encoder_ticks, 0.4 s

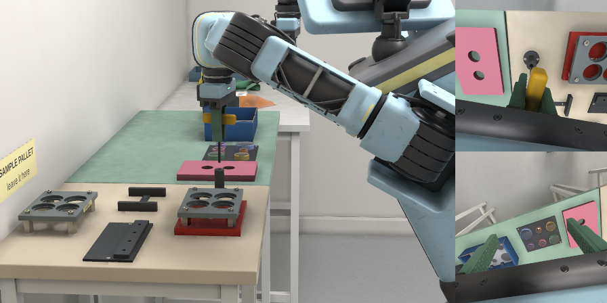R joints 25 120 28 110 126 -99 31, 375 -398 247, 0 0 -100, 0 100 0, 110. L joints 147 -3 -105 75 122 -83 66, 485 -77 135, 0 0 -100, 9 100 0, 15. Torso joints 385. Base. Camera 127 1398 511, 22 -94 -26, -98 -22 -2
2333,3409,2362,3302,3483,923,2406,110,3719,2015,850,2897,3432,1103,2803,15,385,0,0,2048

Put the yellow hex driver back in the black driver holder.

2334,3409,2362,3302,3484,922,2406,110,3729,2010,830,2895,3450,1120,2926,0,384,0,0,2048
